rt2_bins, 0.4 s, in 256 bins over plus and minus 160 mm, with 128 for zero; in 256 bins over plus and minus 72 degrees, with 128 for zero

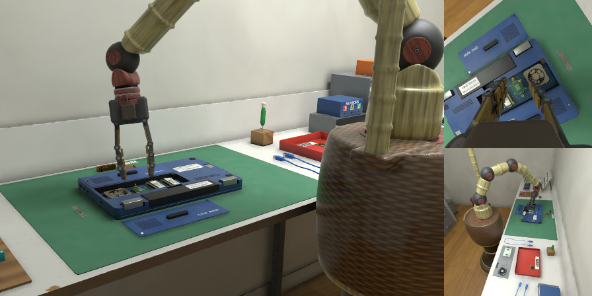R 489 428 78, -23 2 -97, 50 86 -10, 54. Base. Camera -498 965 448, 74 -61 -27, -63 -78 2

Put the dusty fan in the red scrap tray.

0 131 140 130 126 121 48 136 128 128 128
